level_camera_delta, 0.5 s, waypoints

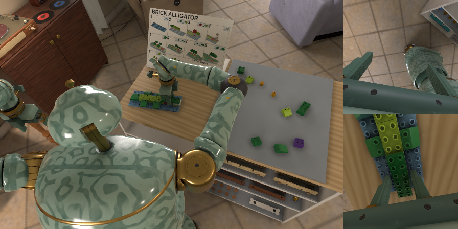R -94 819 655, 0 100 0, 23 0 97, 40. L -579 661 429, 0 100 0, 100 0 -5, 110. Base. Camera 857, -9 82 56, 99 11 0

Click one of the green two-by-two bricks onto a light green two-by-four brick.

R530472480500496500500 L500500500 B500500500
